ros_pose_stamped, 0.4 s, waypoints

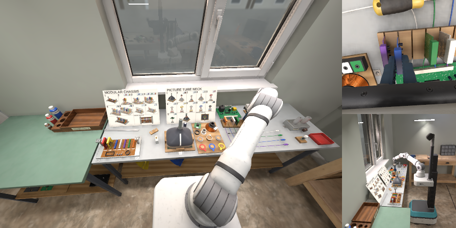R 588 -499 95, 0 -1 -100, 6 100 -1, 11. Base. Camera 4 146 771, 69 -4 -72, -5 -100 0
pose: {position: {x: 0.5884, y: -0.4994, z: 0.0953}, orientation: {x: 0.029, y: 1.000, z: -0.004, w: 0.002}}
gripper: {position: 0.0109}
base: {forward: 0.0000, left: 0.0000, turn_left: 0.000}

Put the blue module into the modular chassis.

pose: {position: {x: 0.5851, y: -0.4805, z: 0.1740}, orientation: {x: -0.002, y: 0.999, z: -0.022, w: 0.024}}
gripper: {position: 0.0000}
